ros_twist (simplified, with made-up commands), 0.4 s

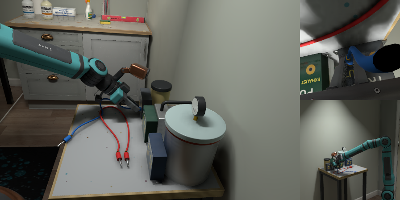R 612 429 44, 73 17 -66, -23 97 0, 14. Camera 700 -333 517, -4 87 -49, 99 10 9

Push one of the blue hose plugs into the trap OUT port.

twist: {linear: {x: -0.018, y: -0.005, z: -0.001}, angular: {x: 0.00, y: 0.00, z: 0.00}}
gripper: {position: 0.000}
